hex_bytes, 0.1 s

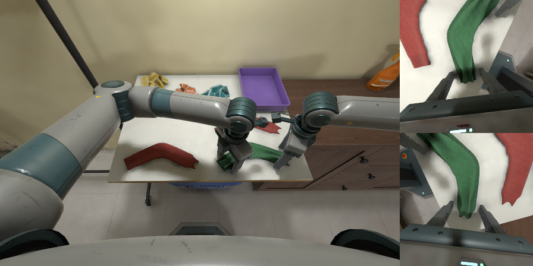R 298 594 294, -1 100 0, 45 1 89, 80. L 99 594 275, 0 100 0, 47 0 -88, 80. Base. Head 0 56. Camera 1444, 0 83 56, 100 0 0

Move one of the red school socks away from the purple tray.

8048057E07FC7F48006038047FA7E780C8048005F0800800800800800
